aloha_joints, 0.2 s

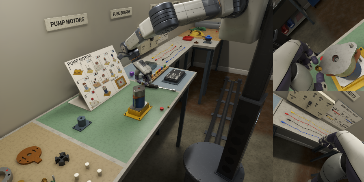R joints -47 65 93 129 93 -98 14, 305 -469 496, 0 0 -100, 100 0 0, 96, tips 15 -12 123, 21 106 124, 4 106 125, -13 107 122, -28 104 102. L joints 72 73 -104 90 101 -92 -156, 339 473 147, 0 0 -100, 99 16 0, 10, tips 17 -29 106, 17 -65 108, 6 -43 74, -10 -41 63, -22 -40 58. Torso joints 901. Camera -264 1165 608, 60 -64 -48, -73 -69 0
[1.256, 1.274, -1.819, 1.562, 1.759, -1.608, -2.727, 0.11, 0.017, -0.029, 0.106, 0.017, -0.065, 0.108, 0.006, -0.043, 0.074, -0.010, -0.041, 0.063, -0.022, -0.040, 0.058, -0.821, 1.139, 1.618, 2.245, 1.626, -1.709, 0.245, 1.00, 0.015, -0.012, 0.123, 0.021, 0.106, 0.124, 0.004, 0.106, 0.125, -0.013, 0.107, 0.122, -0.028, 0.104, 0.102, 0.901]

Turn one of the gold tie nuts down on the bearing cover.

[1.234, 1.302, -1.790, 1.518, 1.872, -1.567, -2.603, 0.11, 0.017, -0.029, 0.106, 0.017, -0.065, 0.107, 0.006, -0.043, 0.075, -0.010, -0.041, 0.065, -0.022, -0.040, 0.058, -0.820, 1.138, 1.619, 2.247, 1.626, -1.710, 0.246, 1.00, 0.015, -0.012, 0.123, 0.021, 0.106, 0.124, 0.004, 0.106, 0.125, -0.013, 0.107, 0.122, -0.028, 0.104, 0.102, 0.901]
